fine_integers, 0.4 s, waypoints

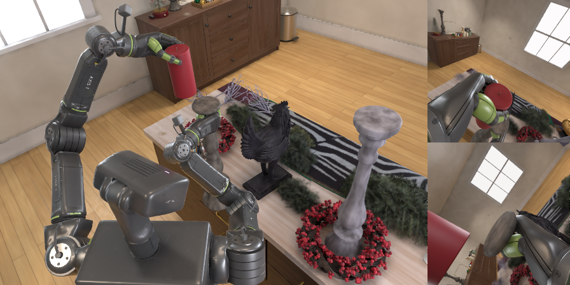R 558 -86 480, 98 17 8, 17 -99 -1, 0, tips 14 47 122, 21 52 125, 5 50 124, -12 47 121, -26 50 108. L 514 -34 680, -3 -82 -57, -100 4 0, 63, tips 15 -15 125, 21 -91 125, 4 -94 125, -13 -94 121, -27 -89 109. Camera -369 -258 1110, 75 13 -65, 9 -99 -10
55757,-8580,48049,-20380,-1633,-22063,0,1431,4685,12189,2085,5181,12533,471,5008,12405,-1232,4692,12150,-2639,4996,10822,51423,-3428,68041,16052,-16615,8403,6267,1485,-1518,12451,2070,-9143,12531,362,-9428,12539,-1265,-9432,12139,-2713,-8888,10929

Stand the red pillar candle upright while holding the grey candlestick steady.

55632,-8704,48216,-20534,-1678,-21932,0,2227,7286,10689,1905,3027,11437,491,4327,12024,-1232,4687,12151,-2597,5064,10821,51456,-8758,67492,16056,-16604,8453,4817,1845,-5218,11348,2100,-7253,12528,372,-8134,12520,-1276,-8801,12139,-2704,-8886,10931
